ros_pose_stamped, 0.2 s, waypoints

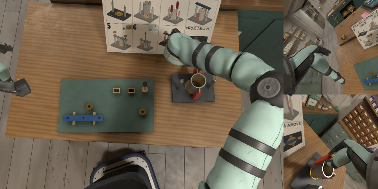R 435 -463 1026, 0 -3 -100, -28 -96 3, 7, tips 13 25 104, 13 52 105, 6 37 53. L 467 30 1350, 0 0 -100, -100 0 0, 81, tips 13 10 103, 18 -89 104, 3 -90 105. Base. Camera 226 -174 1829, 21 -7 -98, -32 -95 0
right_pose: {position: {x: 0.4346, y: -0.4631, z: 1.0263}, orientation: {x: 0.990, y: -0.144, z: 0.001, w: 0.014}}
right_gripper: {position: 0.0068}
right_thumb: {thumb_x: 0.0128, thumb_y: 0.0255, thumb_z: 0.1038}
right_index: {index_x: 0.0129, index_y: 0.0523, index_z: 0.1048}
right_middle: {middle_x: 0.0055, middle_y: 0.0374, middle_z: 0.0529}
left_pose: {position: {x: 0.4672, y: 0.0300, z: 1.3499}, orientation: {x: 0.708, y: -0.707, z: 0.001, w: 0.001}}
left_gripper: {position: 0.0806}
left_thumb: {thumb_x: 0.0127, thumb_y: 0.0103, thumb_z: 0.1033}
left_index: {index_x: 0.0178, index_y: -0.0890, index_z: 0.1043}
left_middle: {middle_x: 0.0034, middle_y: -0.0895, middle_z: 0.1052}
base: {forward: 0.0000, left: 0.0000, turn_left: 0.000}

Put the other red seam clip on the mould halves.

right_pose: {position: {x: 0.4348, y: -0.4638, z: 1.0054}, orientation: {x: 0.989, y: -0.144, z: 0.001, w: 0.014}}
right_gripper: {position: 0.0000}
right_thumb: {thumb_x: 0.0148, thumb_y: 0.0396, thumb_z: 0.0990}
right_index: {index_x: 0.0152, index_y: 0.0390, index_z: 0.1004}
right_middle: {middle_x: 0.0055, middle_y: 0.0374, middle_z: 0.0528}
left_pose: {position: {x: 0.4674, y: 0.0300, z: 1.3498}, orientation: {x: 0.708, y: -0.707, z: 0.001, w: 0.001}}
base: {forward: 0.0001, left: 0.0000, turn_left: 0.000}
